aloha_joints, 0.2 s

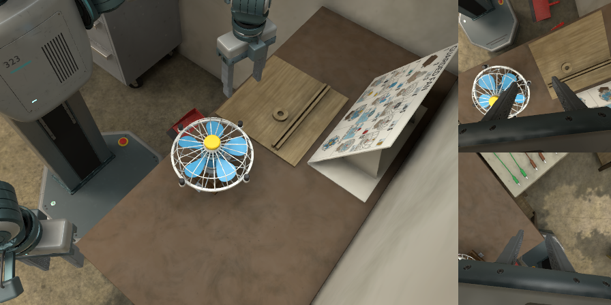R joints 108 52 -86 116 -72 101 -68, 510 -269 239, 0 0 -100, -72 -70 0, 51. L joints 111 55 -89 117 109 -100 48, 503 290 239, 0 0 -100, 26 97 0, 80. Torso joints 638. Base. Camera 841 -210 952, -29 40 -87, 78 63 3
[1.933, 0.960, -1.560, 2.037, 1.899, -1.746, 0.846, 0.62, 1.889, 0.909, -1.509, 2.025, -1.256, 1.759, -1.192, 0.40, 0.638, 0.000, 0.000, 0.000]

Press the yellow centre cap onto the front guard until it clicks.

done
